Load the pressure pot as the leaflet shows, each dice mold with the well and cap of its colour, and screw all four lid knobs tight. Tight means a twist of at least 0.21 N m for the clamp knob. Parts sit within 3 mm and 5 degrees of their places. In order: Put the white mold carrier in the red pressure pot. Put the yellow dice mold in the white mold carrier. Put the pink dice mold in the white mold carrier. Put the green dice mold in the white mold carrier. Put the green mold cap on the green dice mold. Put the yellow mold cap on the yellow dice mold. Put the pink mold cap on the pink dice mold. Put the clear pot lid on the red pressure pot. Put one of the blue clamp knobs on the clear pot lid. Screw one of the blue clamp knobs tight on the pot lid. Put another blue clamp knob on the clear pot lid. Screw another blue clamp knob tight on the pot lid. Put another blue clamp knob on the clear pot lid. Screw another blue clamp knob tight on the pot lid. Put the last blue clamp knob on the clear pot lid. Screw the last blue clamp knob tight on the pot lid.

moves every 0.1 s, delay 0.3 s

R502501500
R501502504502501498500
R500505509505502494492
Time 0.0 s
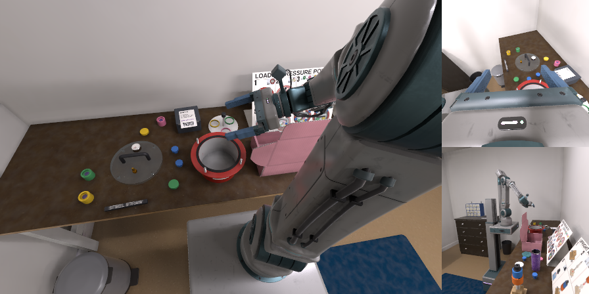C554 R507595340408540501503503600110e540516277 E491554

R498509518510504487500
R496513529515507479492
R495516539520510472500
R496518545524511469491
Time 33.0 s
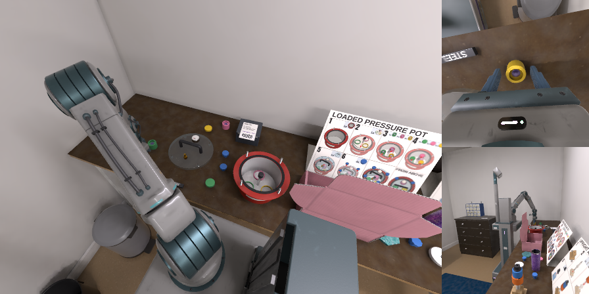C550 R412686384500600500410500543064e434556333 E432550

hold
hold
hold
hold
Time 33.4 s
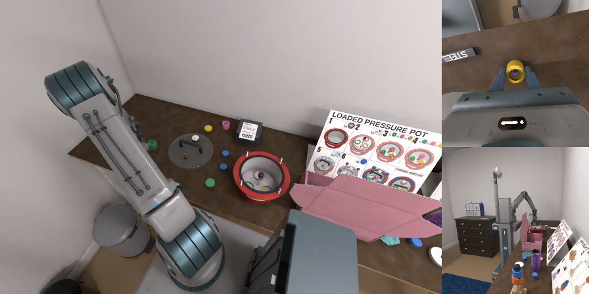C550 R412686384500600500410500543040e434556333 E432550

R501494499
R502486499500501500500
R507477498500503500500
R517473497500505500500
R535475493500510500500
R551479490500515500500
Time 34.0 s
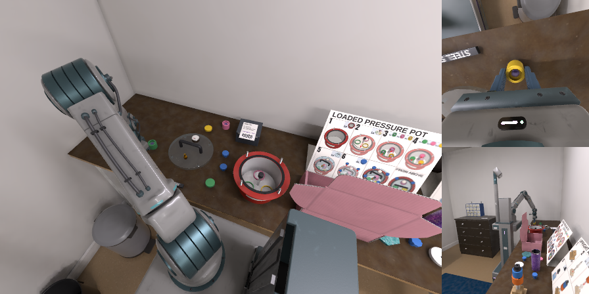C550 R413682384500600500410500544039e435554331 E432550

R561482488500519500500
R564484487500520500500
R565486486500521500500
R565486486499521499500
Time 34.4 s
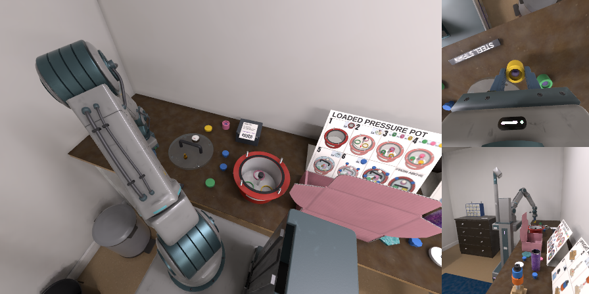C550 R429672380500600500419500558039e443545326 E432550

R565485485499522499500
R564484484500522500500
R564483484500523500500
R565484483500524500500
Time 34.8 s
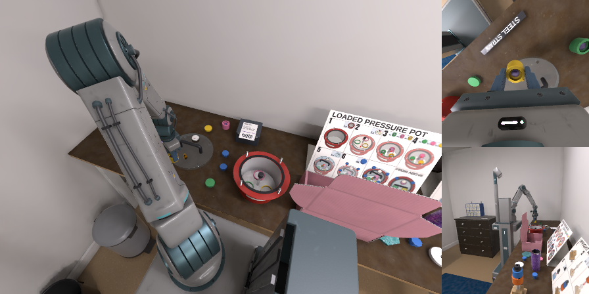C550 R455665374500600500441500580039e456535322 E432550

R564486483499525499500
R564487482499525499500
R564488482500526499500
R565490481500527500500
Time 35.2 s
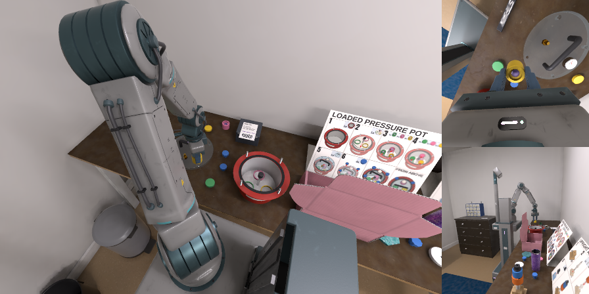C550 R482658366499600500472499596039e468529316 E432550

R564492480500528500500
R563493479500528499500
R563493478500528499500
R562494477500527499500e518506514
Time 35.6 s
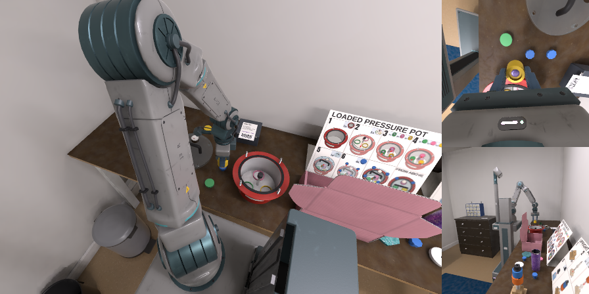C550 R508653358499600500510500599039e476526311 E432550

R559496477500526499500
R553498477500524499500
R543505481500519499500
R533512487500514499500
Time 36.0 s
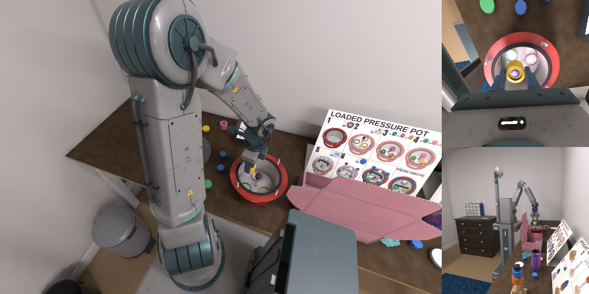C551 R530651346499600500549501587039e479526308 E432550

R518516493
R505515497500502500500
R500510498
hold
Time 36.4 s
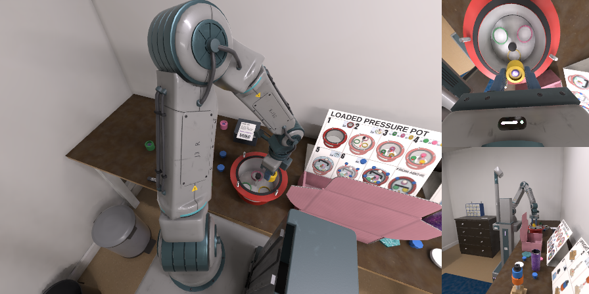C551 R547654340500600500569500572039e487529316 E432550

hold
hold
hold
hold
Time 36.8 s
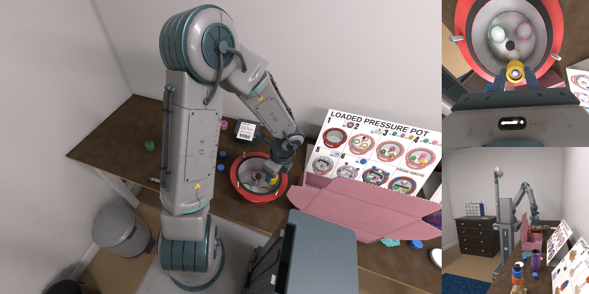C551 R548657340500600500570501572039e490531320 E432550

hold
hold
hold
R499500498
R498500498
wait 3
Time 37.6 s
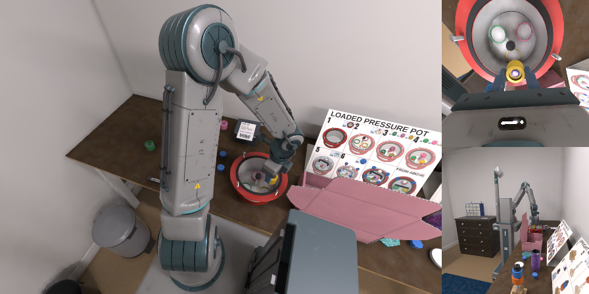C551 R547657340500600500570500572039e490531320 E432550

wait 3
R499507498
R499515497
R498528497
R497538497
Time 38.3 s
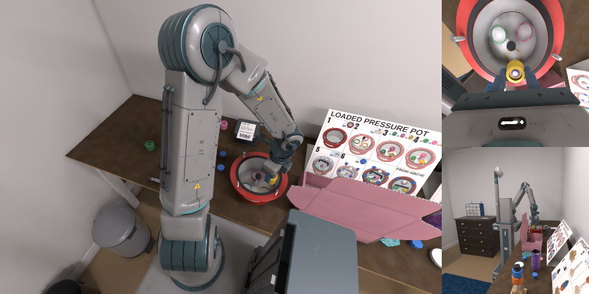C551 R547657340500600500570500572039e490531320 E432550

R497542497
R498538497
R499528497
R500518498
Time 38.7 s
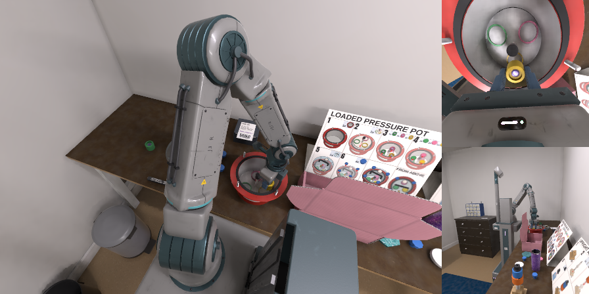C551 R546670339500600499570501572039e495536326 E432550

R500512498
R499509499
R500506498
hold
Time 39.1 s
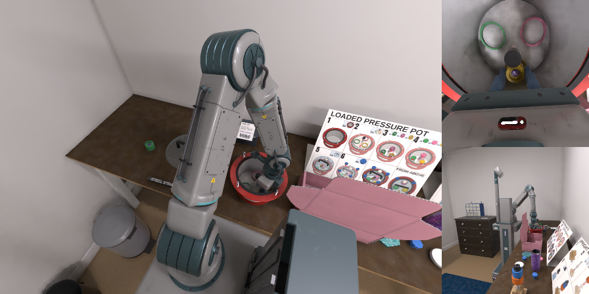C551 R546680339500600500569500572039e504542331 E432550

hold
R499501499500501500515
hold
hold
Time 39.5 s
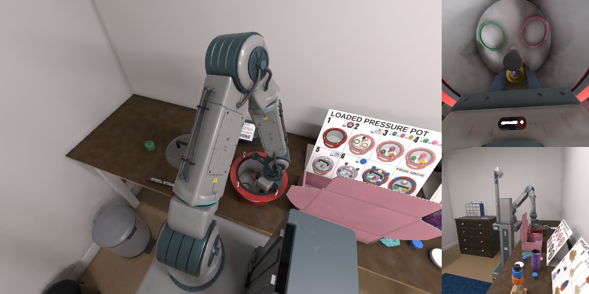C551 R546682339500600500569500572039e506543332 E432550

R500501498
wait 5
R500502498
hold
hold
R499502499
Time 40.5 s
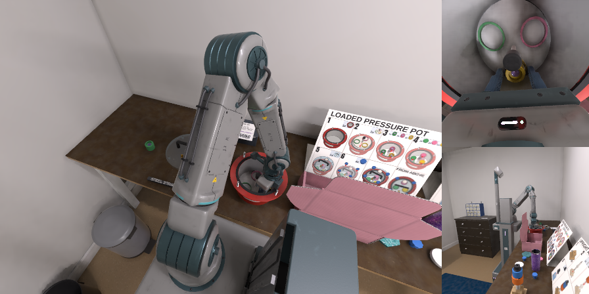C551 R546682339500600500570501571054e505543332 E432550

hold
R499500498
R500494498
R500486498
R500471499
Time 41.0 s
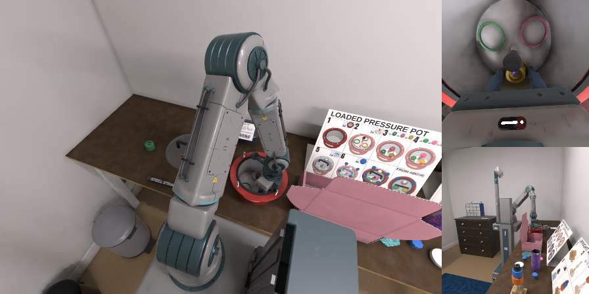C551 R546682339500600500570501571054e506544332 E432550

R499459499
R499455500501499499500
R499458503502497497500
R498466517507492489500
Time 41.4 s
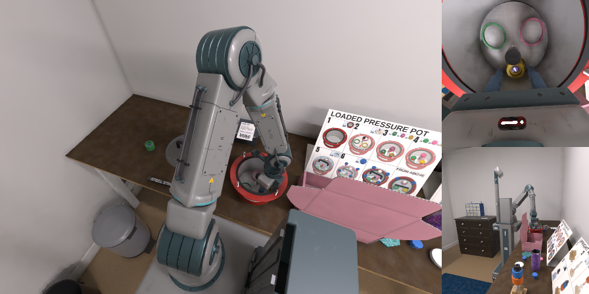C551 R546675339500600500570500571054e500540329 E432550

R495473534513486480503
R492480547516482474500
R490485553516480472500
R488489555514480474500
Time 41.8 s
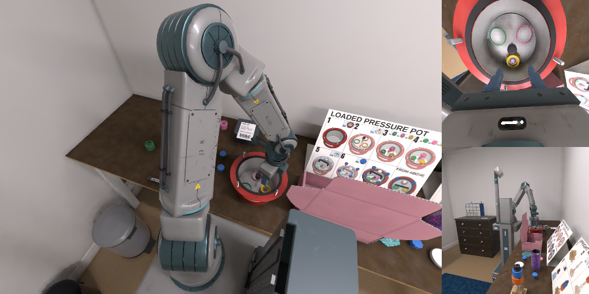C551 R545658342506600505566492575054e488530317 E432550

R485492557512481479503
R480496561510481485500
R475502565508481491500
R472507565506480497500
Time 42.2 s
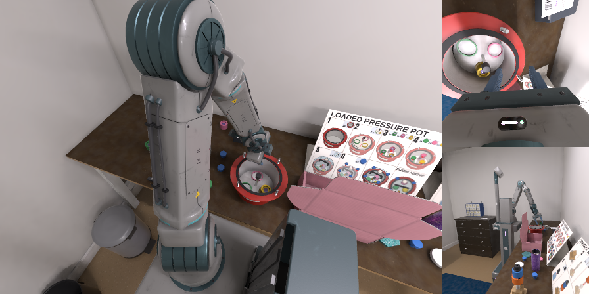C551 R542651364537587531533456583057e486525307 E432550

R471510563504480500503
R471511562501479501500
R469513561497478501500
R469517559491478501500
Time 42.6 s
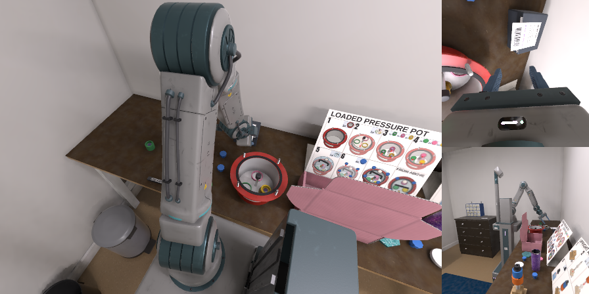C551 R533651391538577552502443582060e490529316 E432550

R470521556485479502500
R472523548478481502500
R476522538474483502500
R479521528473486503500
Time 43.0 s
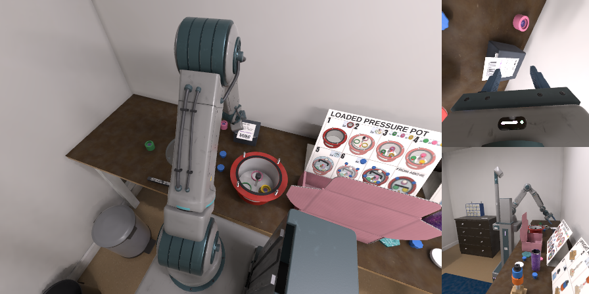C551 R521656418521580557477447582063e492538329 E432550

R484522522473488504500e504567549
R488523516476490504500e511571544
R491523510482493503500
R494521504489496502500
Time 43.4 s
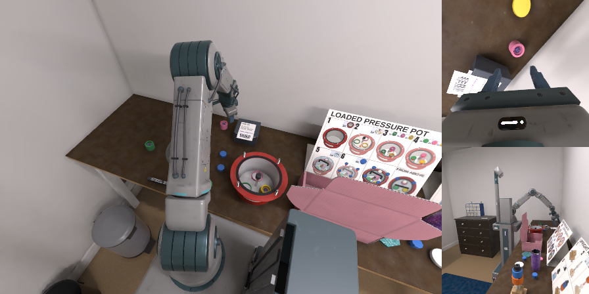C551 R511665435506596528458477588063e485554347 E432550

R496517500495498501500
R499510498
hold
hold
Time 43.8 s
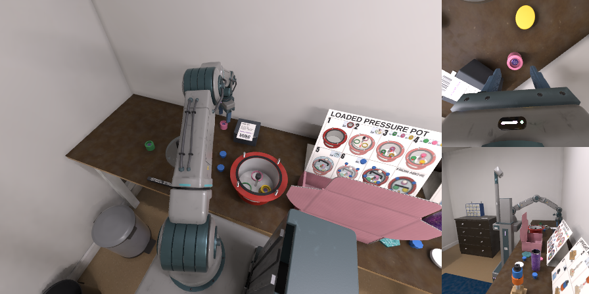C551 R508674441500600501449499586063e487575359 E432550

hold
hold
R499504498
R498510497
